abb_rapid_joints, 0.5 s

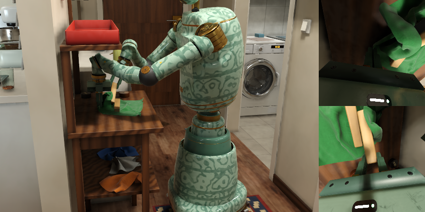R joints 48 18 -46 117 150 141 87, 495 -91 875, 41 4 -91, 91 6 41, 27. L joints 68 2 -56 63 87 -121 -1, 575 33 814, 3 0 -100, -100 0 -3, 2. Torso joints 269. Base. Camera 572 1622 1324, -17 -93 -31, -98 18 0
T_ROB_R: MoveAbsJ [47.8,17.9,-46.5,117.1,149.7,141.3,86.5], vmax, fine, tool0;
T_ROB_R: g_MoveTo 27.3;
T_ROB_L: MoveAbsJ [68.0,2.3,-56.3,63.3,86.7,-121.4,-1.0], vmax, fine, tool0;
T_ROB_L: g_MoveTo 1.9;
Set_torso [268.6];
Set_base [0.0,0.0,0.0];

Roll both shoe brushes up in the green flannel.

T_ROB_R: MoveAbsJ [47.8,17.9,-46.5,117.1,149.8,141.4,86.5], vmax, fine, tool0;
T_ROB_R: g_MoveTo 17.6;
T_ROB_L: MoveAbsJ [69.3,1.0,-56.4,61.7,85.0,-120.2,-1.8], vmax, fine, tool0;
T_ROB_L: g_MoveTo 0.0;
Set_base [0.1,-0.1,0.0];
